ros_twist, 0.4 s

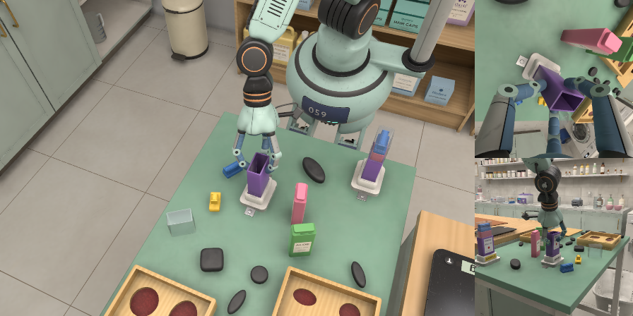R 405 -68 929, 39 20 -90, 92 2 40, 34, tips 0 -22 145, 23 14 146, -23 13 146. Camera 908 127 1678, -53 -27 -80, -40 92 -4

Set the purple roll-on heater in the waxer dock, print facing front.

twist: {linear: {x: -0.001, y: 0.000, z: -0.037}, angular: {x: 0.00, y: 0.00, z: 0.00}}
gripper: {position: 0.019}
thumb: {thumb_x: 0.000, thumb_y: 0.000, thumb_z: 0.000}
index: {index_x: 0.000, index_y: 0.000, index_z: 0.000}
middle: {middle_x: 0.000, middle_y: 0.000, middle_z: 0.000}
